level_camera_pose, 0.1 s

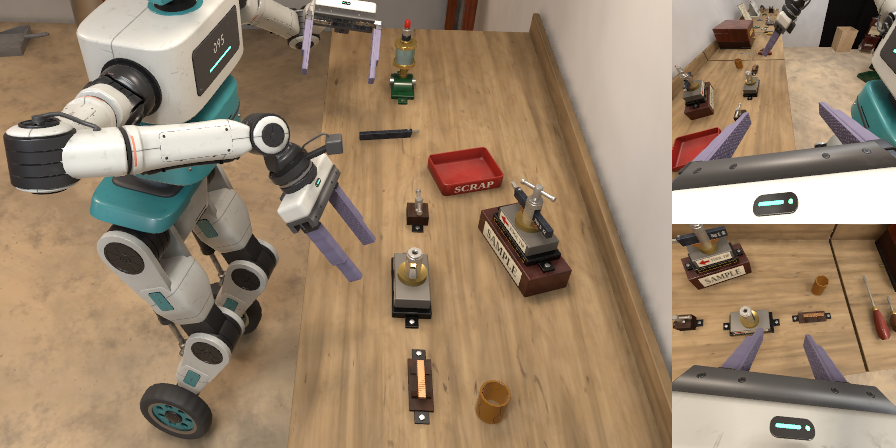R 44 806 778, 56 81 -17, -28 0 -96, 75. L 11 748 1249, -9 46 -88, -99 -14 3, 128. Base. Camera 979, 1 69 73, 100 -1 0
R511702445556581483472500404075 L503687562491546412401486503128 B500500500

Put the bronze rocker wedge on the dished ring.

B506500446
